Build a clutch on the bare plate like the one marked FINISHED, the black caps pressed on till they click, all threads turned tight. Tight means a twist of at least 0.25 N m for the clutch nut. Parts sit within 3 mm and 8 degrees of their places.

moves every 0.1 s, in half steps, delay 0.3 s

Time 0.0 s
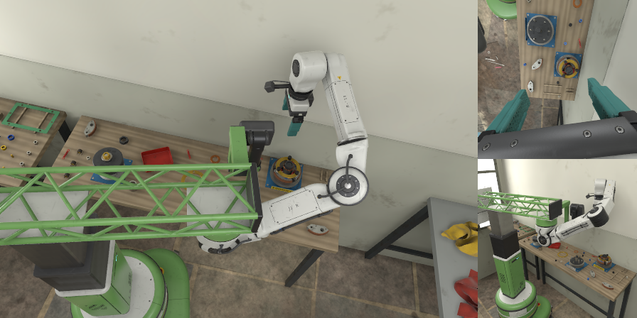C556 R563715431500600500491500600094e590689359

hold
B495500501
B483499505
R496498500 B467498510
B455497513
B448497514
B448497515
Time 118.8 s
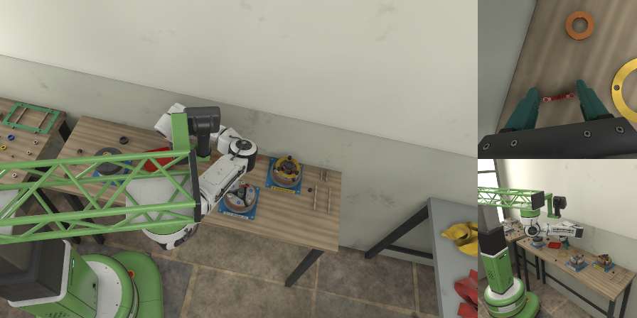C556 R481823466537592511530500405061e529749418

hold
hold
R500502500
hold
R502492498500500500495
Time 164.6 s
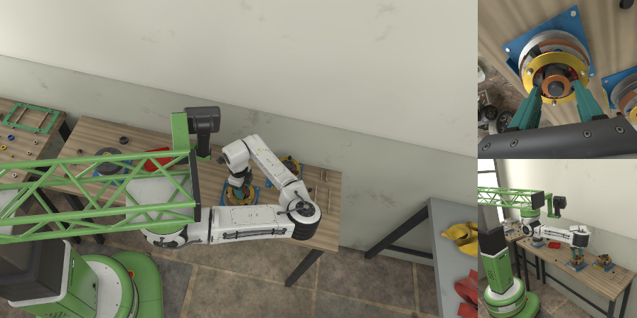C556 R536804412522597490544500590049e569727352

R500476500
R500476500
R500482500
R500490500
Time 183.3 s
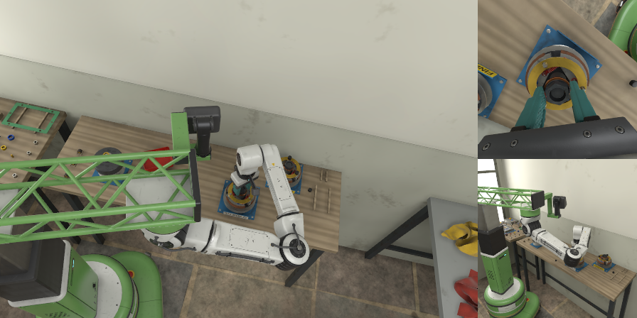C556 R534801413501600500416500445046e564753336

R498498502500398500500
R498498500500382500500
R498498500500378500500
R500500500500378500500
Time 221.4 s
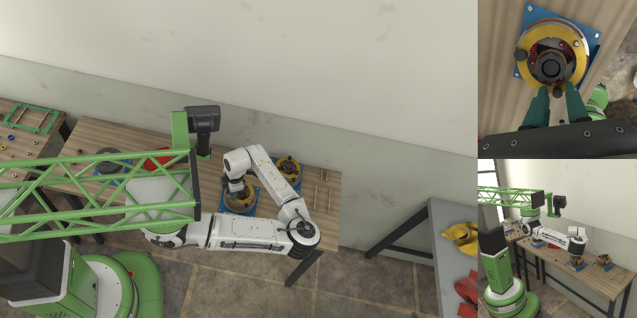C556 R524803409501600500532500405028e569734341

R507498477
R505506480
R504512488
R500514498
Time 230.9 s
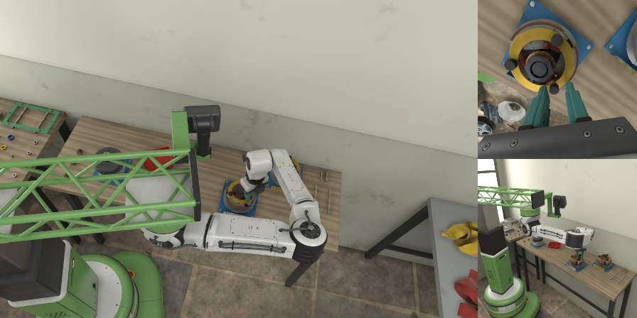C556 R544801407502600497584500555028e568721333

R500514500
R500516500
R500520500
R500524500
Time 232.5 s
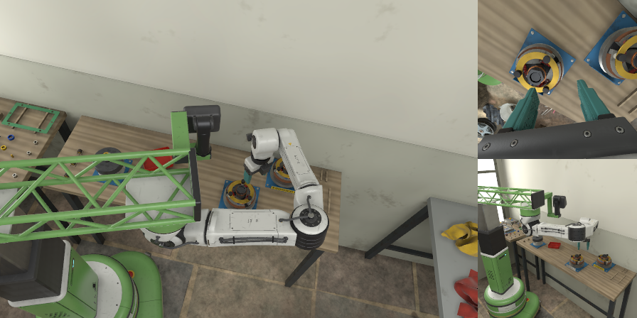C556 R544781421500600500583500555070e568710344

R500500500
hold
hold
hold
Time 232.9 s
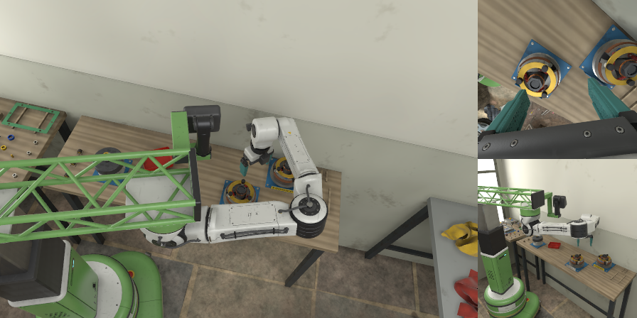C556 R544779425500600499583500555094e568709347

hold
hold
hold
hold
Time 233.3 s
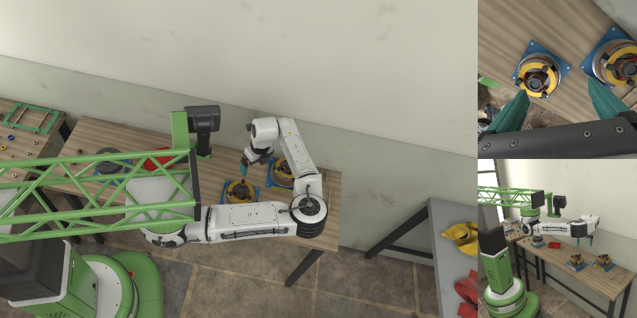C556 R544779425500600500583500555094e568709347

hold
hold
hold
hold
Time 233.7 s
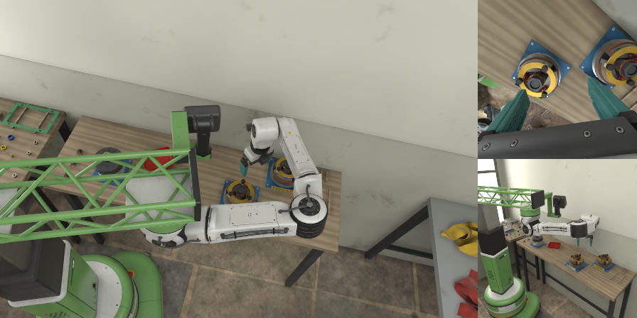C556 R544779425500600500583500555094e568709347

done
